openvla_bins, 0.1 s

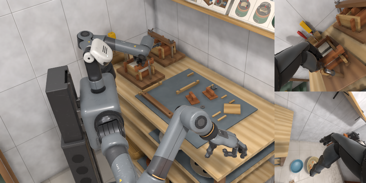R 314 224 1109, 13 80 59, 99 -9 -10, 96, tips 17 -13 122, 29 106 123, 6 107 125, -13 40 67. L 27 -177 1956, 8 79 61, 56 47 -69, 6, tips 16 -35 123, 25 -59 124, 6 -58 125, -14 -43 56. Base. Camera 1163, -12 -79 -60

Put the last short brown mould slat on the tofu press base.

128 128 128 128 128 128 255 128 128 128 128 128 128 128 128 128 128 128 128 129 130 128 128 128 128 0 128 128 128 128 128 128 128 128 128 128 128 128 128 128 128
